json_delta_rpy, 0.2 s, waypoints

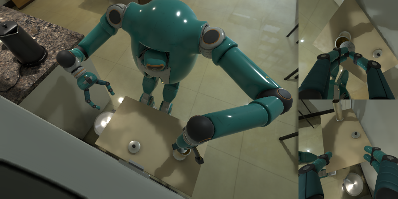R 418 -122 210, 17 71 -69, 97 -25 -1, 79, tips 0 -49 145, 12 47 147, -12 47 146. L 457 290 203, 0 -1 -100, 67 -75 1, 2, tips 0 10 146, 12 -8 147, -12 -10 147. Base. Camera 623 227 835, -42 -22 -88, -44 90 -2

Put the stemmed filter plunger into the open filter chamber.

{"right": {"position": {"x": 0.3, "y": -0.1, "z": -0.3}, "grip": 0.63, "thumb": {"thumb_x": 0.0, "thumb_y": -0.3, "thumb_z": 0.0}, "index": {"index_x": 0.0, "index_y": 0.3, "index_z": 0.0}, "middle": {"middle_x": 0.0, "middle_y": 0.8, "middle_z": -0.1}}, "left": {"position": {"x": -6.3, "y": 12.8, "z": -7.5}, "rotation": {"roll": 0.0, "pitch": 0.3, "yaw": -0.1}, "grip": 0.00, "thumb": {"thumb_x": 0.0, "thumb_y": -5.2, "thumb_z": -2.2}, "index": {"index_x": 0.0, "index_y": 4.9, "index_z": -2.0}, "middle": {"middle_x": 0.0, "middle_y": 4.2, "middle_z": -1.5}}}
